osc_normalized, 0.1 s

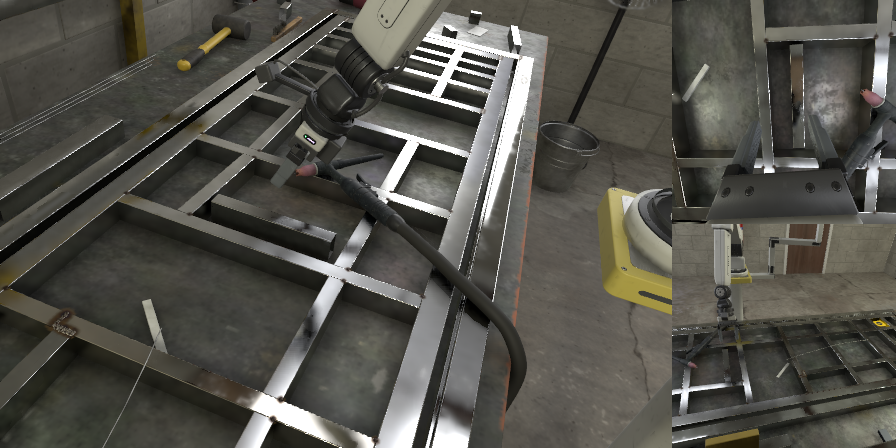R 583 -78 907, 45 4 -89, 7 -100 -1, 54. Camera 350 510 1318, 19 -76 -62, -93 -34 13

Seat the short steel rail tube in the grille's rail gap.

[0.017, -0.033, -0.018, 0.003, 0.000, -0.029, -0.59]
